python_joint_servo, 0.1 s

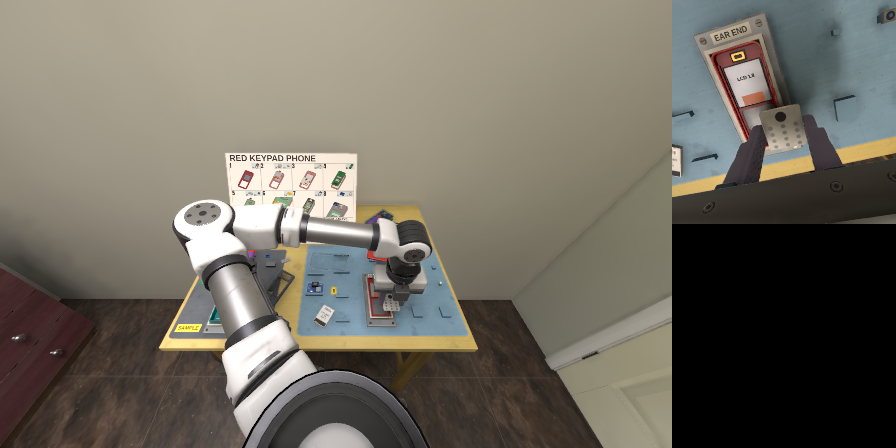R joints -43 97 93 136 87 83 -91, 542 -143 47, 0 0 -100, -4 -100 0, 41. Torso joints 589. Base. Head 0 43. Camera 253 0 586, 73 0 -68, 0 -100 0
arm.servo_j([-0.745, 1.692, 1.617, 2.378, 1.520, 1.449, -1.583])
arm.gripper.move(0.041)
torso.move(0.589)
base.move(0.000, 0.000, 0.000)
head.move(0.000, 0.751)

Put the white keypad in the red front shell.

arm.servo_j([-0.816, 1.681, 1.631, 2.404, 1.540, 1.449, -1.567])
arm.gripper.move(0.039)
torso.move(0.587)
